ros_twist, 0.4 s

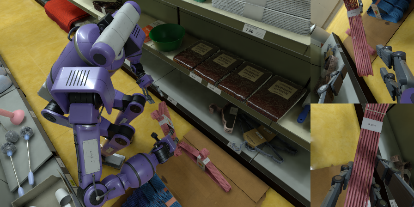R 428 -8 280, -2 78 -63, 78 41 47, 41. L 271 277 289, 66 -56 -50, -75 -42 -52, 74. Camera 639 -651 1340, -25 62 -74, 96 26 -11

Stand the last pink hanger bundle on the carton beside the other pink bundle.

right_twist: {linear: {x: 0.001, y: -0.009, z: 0.001}, angular: {x: 0.02, y: -0.06, z: 0.01}}
right_gripper: {position: 0.028}
left_twist: {linear: {x: 0.002, y: -0.004, z: 0.001}, angular: {x: -0.04, y: 0.03, z: -0.05}}
left_gripper: {position: 0.073}
